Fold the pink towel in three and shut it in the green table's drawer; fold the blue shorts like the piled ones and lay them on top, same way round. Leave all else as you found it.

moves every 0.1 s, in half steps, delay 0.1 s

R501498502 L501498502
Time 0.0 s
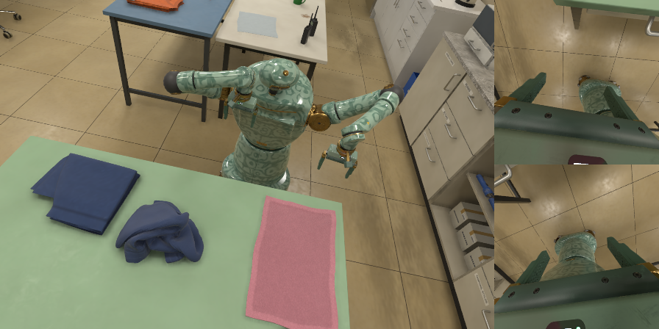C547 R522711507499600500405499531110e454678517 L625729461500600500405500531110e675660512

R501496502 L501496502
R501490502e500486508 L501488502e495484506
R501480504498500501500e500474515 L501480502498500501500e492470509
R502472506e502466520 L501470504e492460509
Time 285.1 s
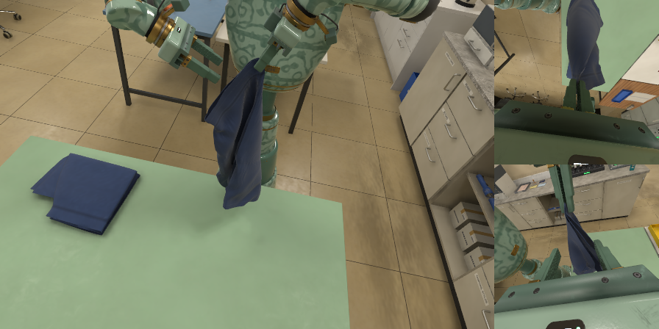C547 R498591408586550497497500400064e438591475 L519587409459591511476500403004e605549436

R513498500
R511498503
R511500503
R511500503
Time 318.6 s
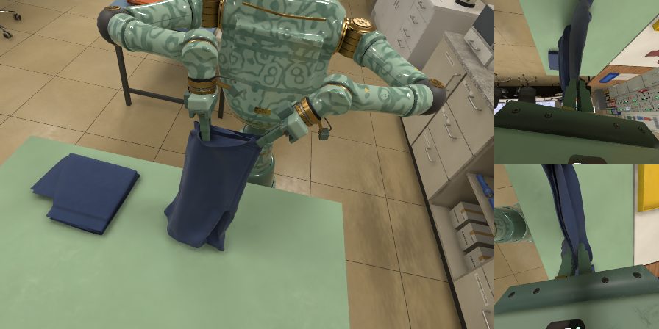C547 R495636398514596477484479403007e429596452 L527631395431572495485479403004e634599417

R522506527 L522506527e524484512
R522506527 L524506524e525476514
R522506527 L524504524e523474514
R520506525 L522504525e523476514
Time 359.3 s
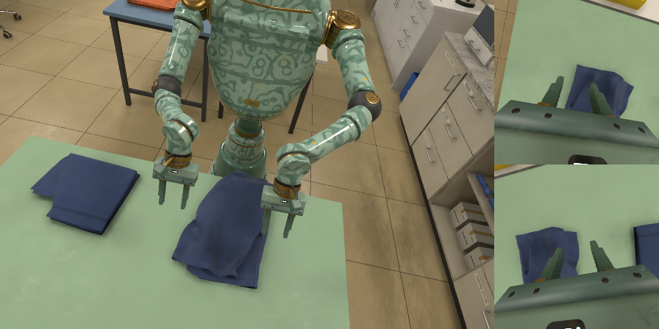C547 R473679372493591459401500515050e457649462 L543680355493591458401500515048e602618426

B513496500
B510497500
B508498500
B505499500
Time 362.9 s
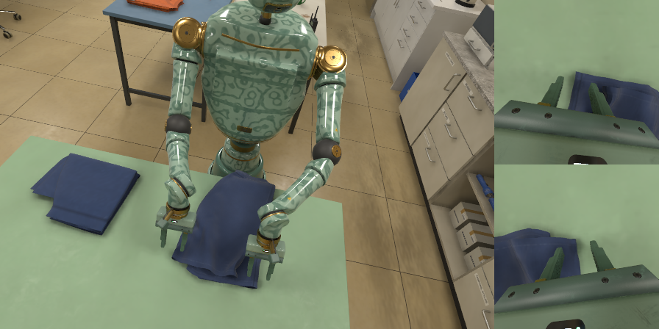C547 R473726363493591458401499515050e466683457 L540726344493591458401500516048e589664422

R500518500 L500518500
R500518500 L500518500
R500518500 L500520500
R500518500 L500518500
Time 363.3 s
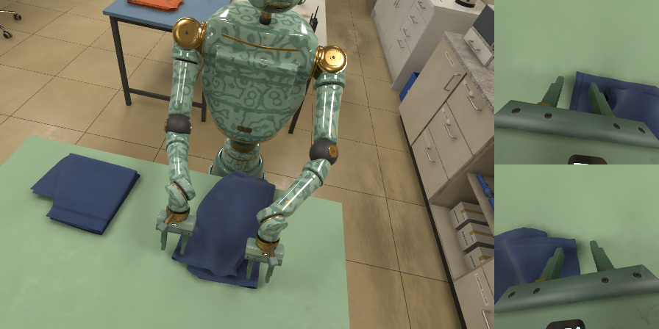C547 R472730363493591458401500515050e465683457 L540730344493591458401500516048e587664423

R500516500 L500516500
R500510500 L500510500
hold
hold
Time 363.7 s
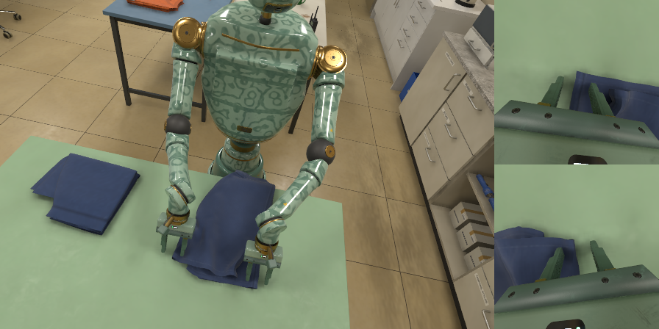C547 R472733363493591458401499515050e465683457 L540733343493591458401500516048e585665423

hold
R501500502
hold
R501502502 L500502500
R501504502 L500504500
R500506500 L501506502
R500506500 L501506502
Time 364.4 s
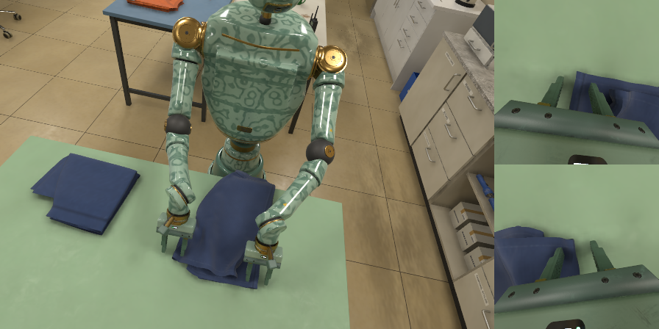C547 R473734363493591458401499515050e465683457 L540734343493591458401500516048e584665423

R501506502 L501506502
R501508502 L500506500
R501508502502500499500 L500508500
R501508502502500499495 L500508500499500498497
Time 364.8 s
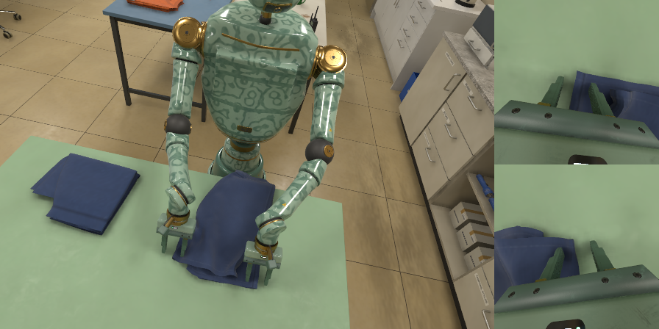C547 R473734363493590458401500515050e465683457 L540735343493590458401500516048e584665424

hold
R498506501501500502495 L501506502501500498493
R500506500
R500508500502500501495 L502508499502500499495
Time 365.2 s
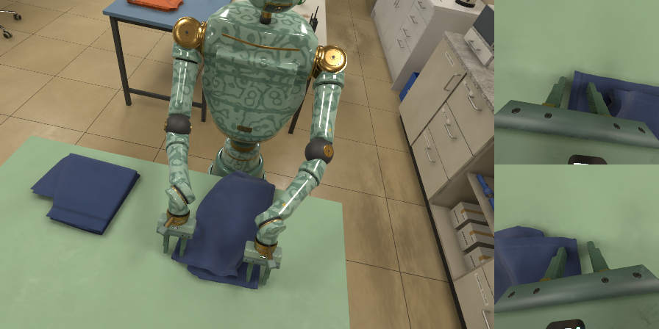C547 R473734363494590457401501515041e465683457 L540735344493590458401500516040e584665424

hold
R499506502501500502495 L502506499499500498495
R501506502
R501508502502500501495 L502506501501500498495
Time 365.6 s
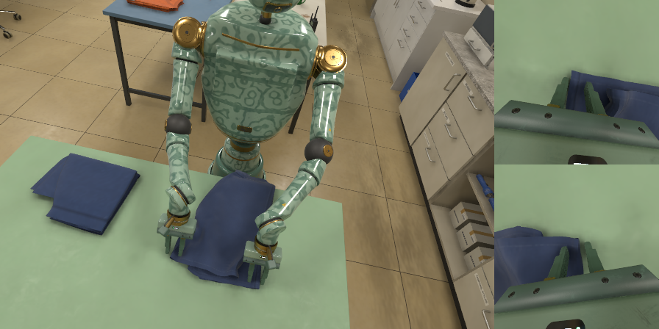C547 R473734363494590458401501515031e466683457 L539735343492590458401499516031e583665424

hold
R498506501502500501495 L500506500499500498493
hold
R500508500501500502493 L502506501501500498496
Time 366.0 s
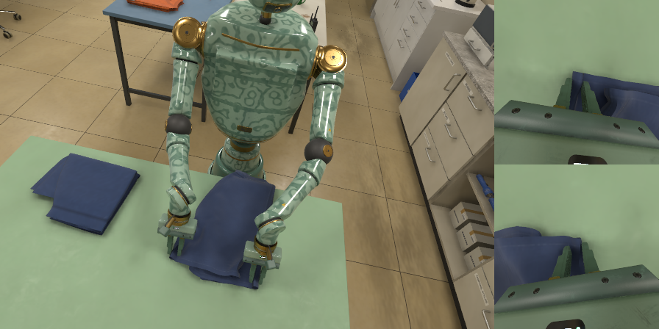C547 R474734362494591458401500515021e466682457 L539735344493590458401499516019e583665424

hold
R501506502500500500493 L500506500500500500492
R501506502500500500493 L500506500500500500492
R501508502 L498508501500500500494
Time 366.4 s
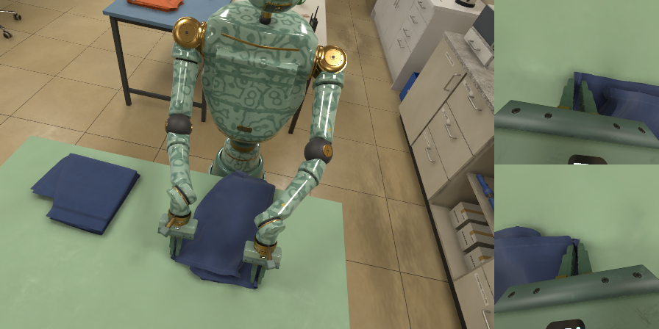C547 R474734362494590458401500515007e466683457 L539735344493590458401500516012e583665424

L498506501499500498494
L500506500501500498495
L500506500502500499495
L500506500500500500495
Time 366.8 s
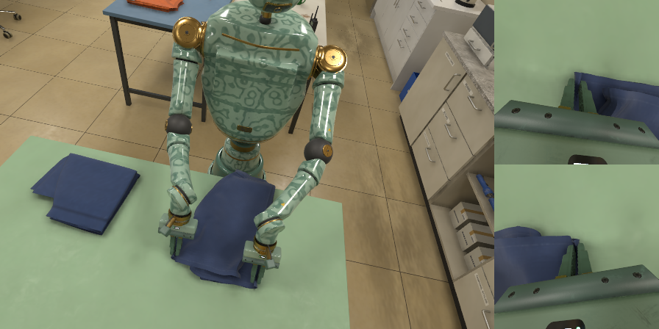C547 R474734362494590457401500515007e466683457 L539735344493591458401500516010e583665424

R500506500
hold
R500508500
L501508502
hold
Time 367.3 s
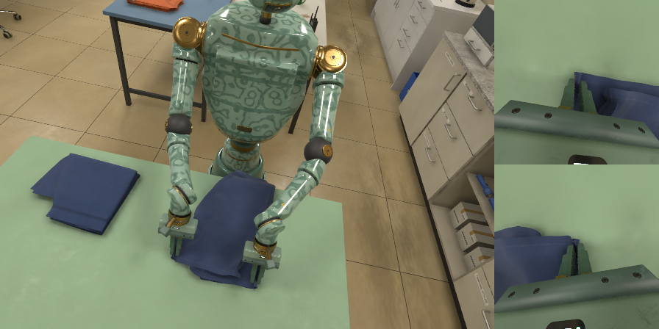C547 R474734362494590457401500515007e466683457 L539735344493590458401500516010e583665424

R501506502 L500506500
hold
R500508500
hold
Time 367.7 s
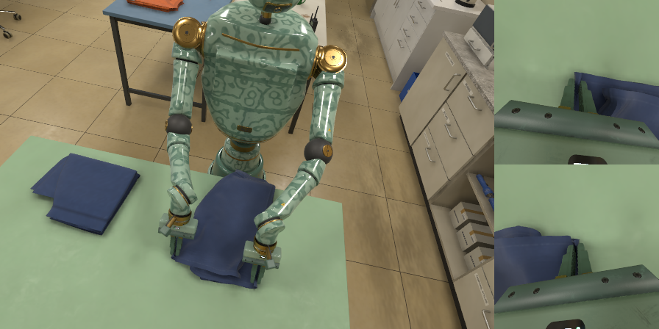C547 R474734362494590457401500515007e466683457 L539735344493590458401500516010e583665424

hold
hold
R500506500
L500508500
hold
L501506502
R500508500
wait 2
R498506501
L500508500
hold
R498508501 L500506500
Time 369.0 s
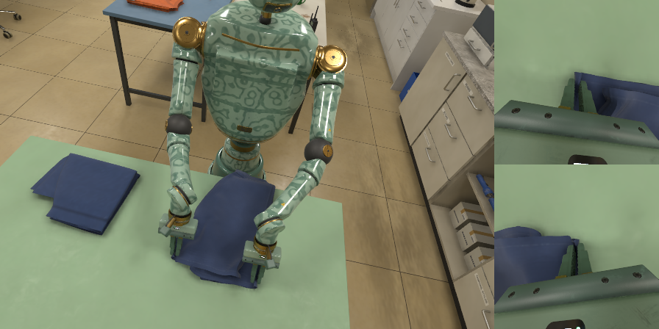C547 R474734362494590457401500515007e466683457 L539735344493590458401500516010e583665424

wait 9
L500508500
hold
L500506500
hold
hold
hold
hold
hold
L500508500
hold
L500506500
hold
hold
hold
hold
hold
L500508500
hold
hold
L500506500
hold
hold
R504496501 L500504500
R508484500502502501500 L500500500502498499500
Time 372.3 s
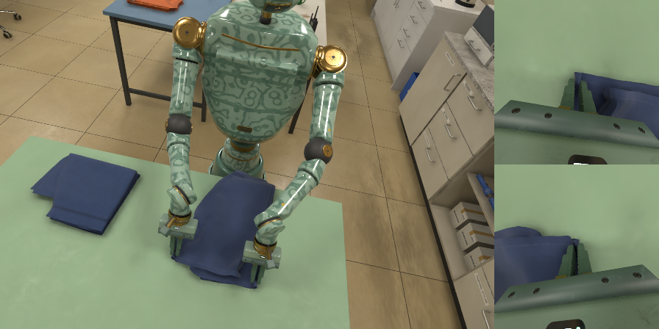C547 R474734363494590458401500515006e466683457 L539735344493590458401500516010e583665424

R510474497502502501495 L501498502
R510472497 L501496502
R510472499 L502492501
R514470498 L502492499
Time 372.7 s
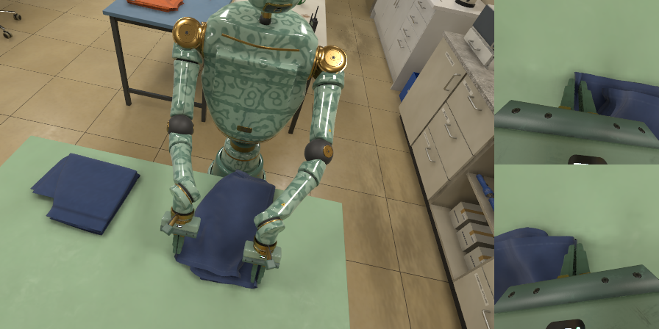C547 R476729362493591459401500516002e468682456 L539734344494591459401500515009e583665424

R522464496 L504496499
R531456493 L506498500
R538454493 L508498500
R538454493 L508500500
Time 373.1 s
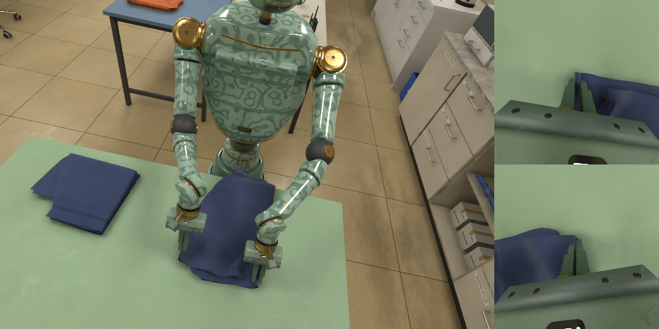C547 R481721361493591459401500516002e471681454 L540733344494591459401500515009e584665423

R536454494 L508500500
R536452494 L508500500
R538452493 L508500500
R538456493 L508500500
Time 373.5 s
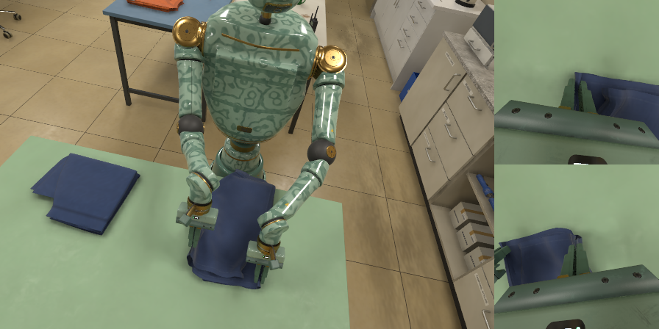C547 R490711359493591459401500516002e477677451 L542733343494591459401500515009e586665423

R531468493 L512498499
R526480495 L515498500
R526484495e505486488 L516500499
R524488495e500486487 L518500499
